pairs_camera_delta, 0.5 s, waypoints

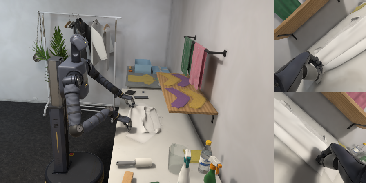R -72 292 1827, 20 91 37, 97 -23 2, 0, tips 14 52 123, 23 52 126, 4 48 125, -13 47 122, -28 49 109. L -58 146 2200, 29 91 30, -95 24 19, 0, tips 16 -50 120, 21 -61 126, 4 -57 125, -12 -52 122, -27 -53 109. Base. Camera 1042, 6 -93 -35

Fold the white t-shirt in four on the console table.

R: position x=-47 y=-2 z=-1 rotation rx=-0.7 ry=-1.7 rz=+4.4 thumb thumb_x=+7 thumb_y=+39 thumb_z=-27 index index_x=-6 index_y=-29 index_z=-16 middle middle_x=+1 middle_y=-13 middle_z=-7 ring ring_x=+0 ring_y=+0 ring_z=+0 little little_x=+0 little_y=+0 little_z=+0 | L: position x=-47 y=-2 z=+0 rotation rx=+0.1 ry=-0.1 rz=+0.0 thumb thumb_x=+5 thumb_y=-29 thumb_z=-19 index index_x=-1 index_y=+29 index_z=-13 middle middle_x=+0 middle_y=+13 middle_z=-6 ring ring_x=+0 ring_y=+1 ring_z=+0 little little_x=+0 little_y=-1 little_z=+0
